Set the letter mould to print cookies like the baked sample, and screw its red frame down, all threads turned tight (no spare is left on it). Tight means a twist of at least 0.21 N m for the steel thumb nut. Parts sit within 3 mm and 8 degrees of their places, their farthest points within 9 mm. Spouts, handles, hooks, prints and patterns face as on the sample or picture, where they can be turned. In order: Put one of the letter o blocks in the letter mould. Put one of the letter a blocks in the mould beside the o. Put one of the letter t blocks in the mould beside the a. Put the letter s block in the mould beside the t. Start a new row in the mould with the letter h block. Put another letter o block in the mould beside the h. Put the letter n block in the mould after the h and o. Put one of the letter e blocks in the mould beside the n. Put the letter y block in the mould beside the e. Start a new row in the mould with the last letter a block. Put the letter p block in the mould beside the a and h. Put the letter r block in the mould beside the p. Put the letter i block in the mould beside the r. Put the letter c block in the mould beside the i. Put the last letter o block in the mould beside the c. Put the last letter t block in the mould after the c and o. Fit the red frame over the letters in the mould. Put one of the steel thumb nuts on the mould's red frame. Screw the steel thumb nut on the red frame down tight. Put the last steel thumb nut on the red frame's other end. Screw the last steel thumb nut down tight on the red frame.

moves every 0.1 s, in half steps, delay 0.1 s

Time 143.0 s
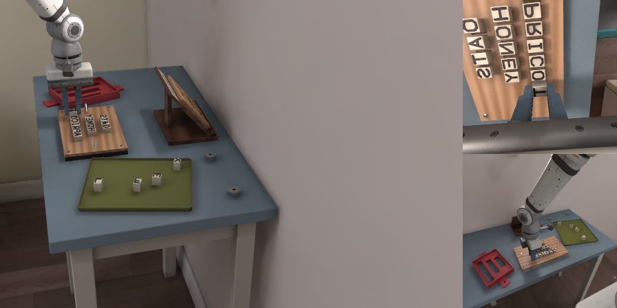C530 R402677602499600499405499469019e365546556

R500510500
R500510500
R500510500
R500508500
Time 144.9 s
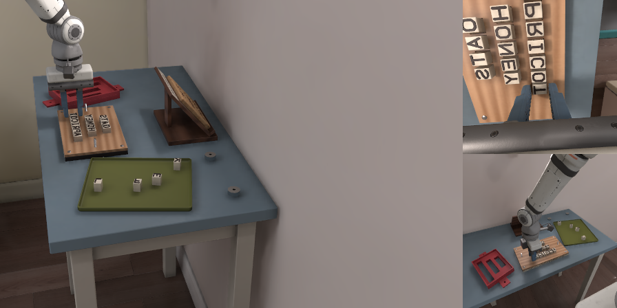C530 R402677602500600499405499468025e366546557

R502466513500478500500
R505470525500460500500
R506484540500440500500
R507494550500422500500
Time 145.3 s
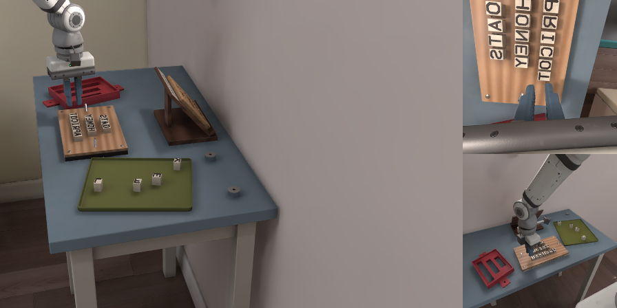C530 R403671606500600499414499448014e363545555

R509498557500412500500
R511500558500408500500
R510500560502406501500
R510500560502406501500
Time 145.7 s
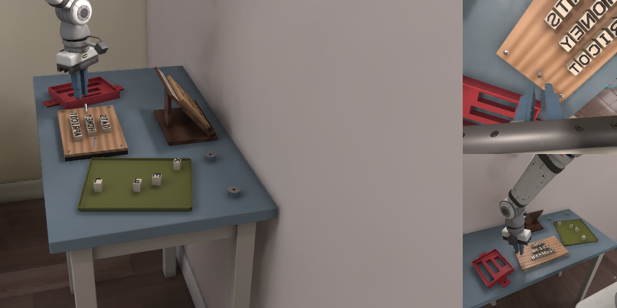C530 R405671618500600499463499407014e365548561

R510500560500406500500
R508502559500408500500
R508510553500416500500
R508516542500430500500
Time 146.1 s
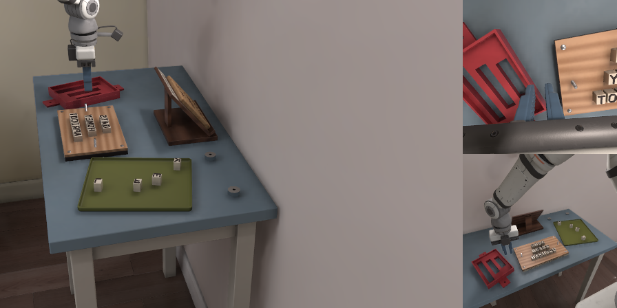C530 R407671631500600499530499405014e367554569

R505520531500450500500
R504520520502470501500
R501518509502486501500
R502512501
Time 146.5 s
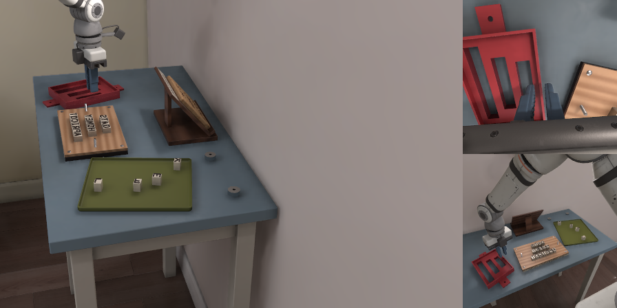C530 R408675636500600499558499419014e370558575

R501506498
hold
hold
hold
R498508499
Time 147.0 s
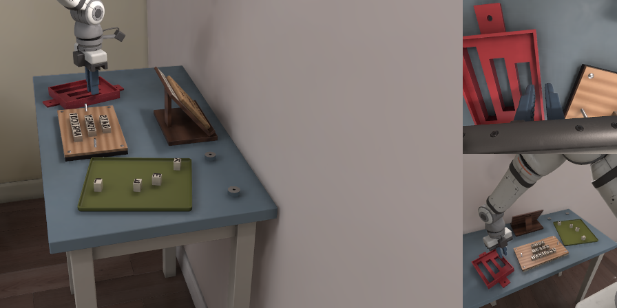C530 R408677636499600499560500420014e370559575

R498514499
R498518499
R499518497
R499516497
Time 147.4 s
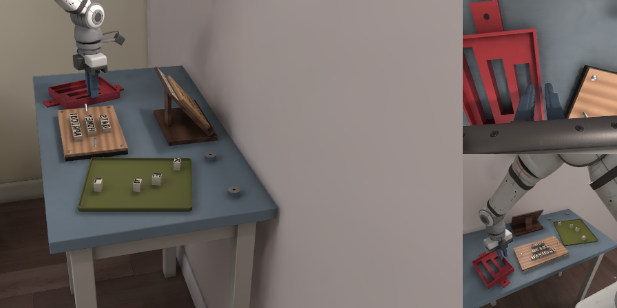C530 R408679636499600499560500420014e371560576

R500510500
hold
hold
R500500500500500500486
hold
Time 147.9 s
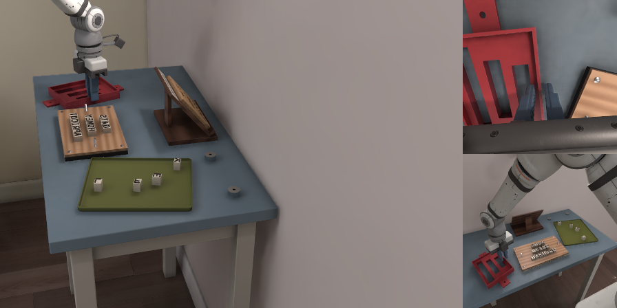C530 R408681636499600499560500420014e371561577

hold
hold
hold
hold
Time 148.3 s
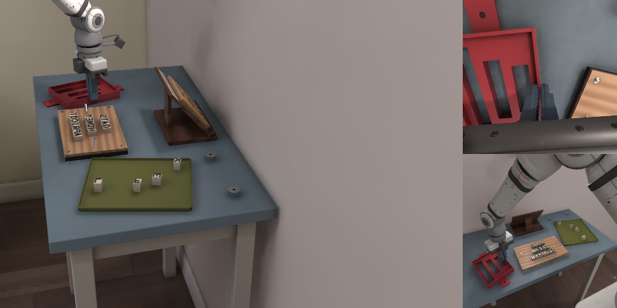C530 R408682636499600499560500420004e371561577

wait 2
R500490500
R500480500
R500464500
R501454496500496500500
R507448485500488500500
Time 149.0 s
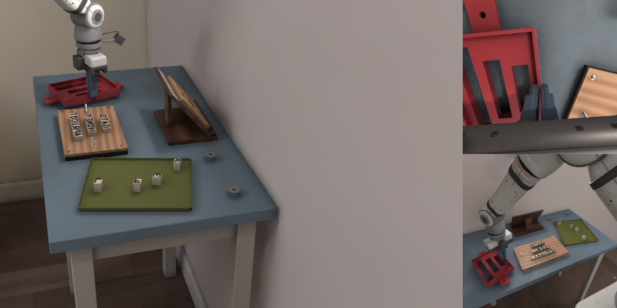C530 R408678636500600499560499420004e370560576

R513450471502476501500
R526458452502460501500
R536470434500444500500
R542484421500434500500
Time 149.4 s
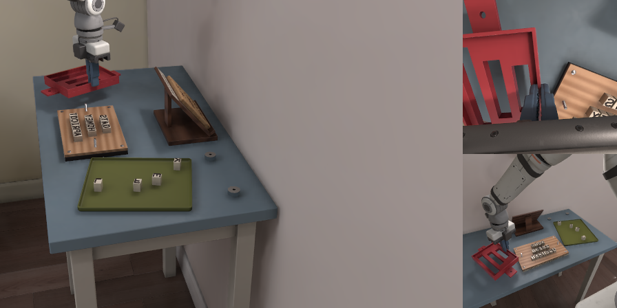C530 R411668630500600499573500432004e369554569

R546494416500428500500
R547498412500424500500
R547500412500426500500
R543502417500430500500
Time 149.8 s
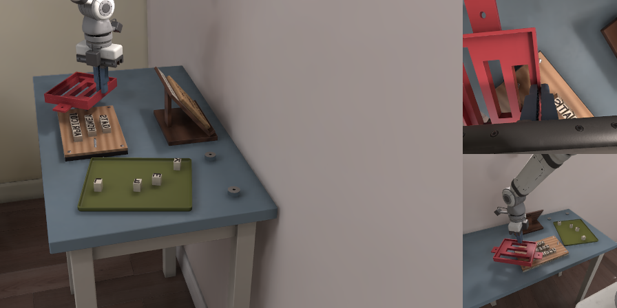C530 R421666613500600499598500478004e372550559

R538504426500436500500
R528508446500452500500
R518510462499468502500
R510510480499482502500
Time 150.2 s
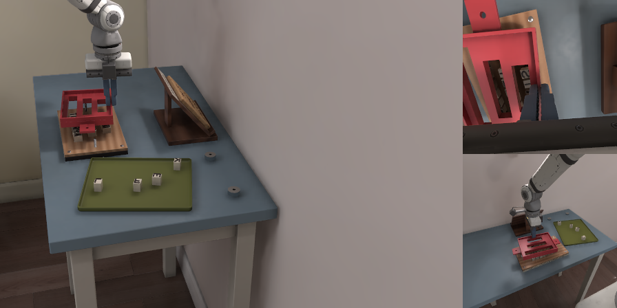C530 R429667597500600500597500523004e375548552

R504506493
R500502500
hold
hold
